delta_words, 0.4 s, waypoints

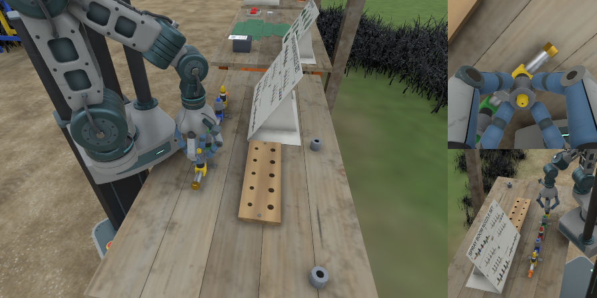R -80 486 558, 0 100 0, -99 0 17, 40, tips 0 -29 157, 29 0 157, 0 29 157, -29 0 158. Base. Camera 588, -1 65 76, 100 2 0

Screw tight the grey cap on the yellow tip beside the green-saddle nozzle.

R right 0 ccw 12t500500500i500500501m500500500r500500500 B500500500
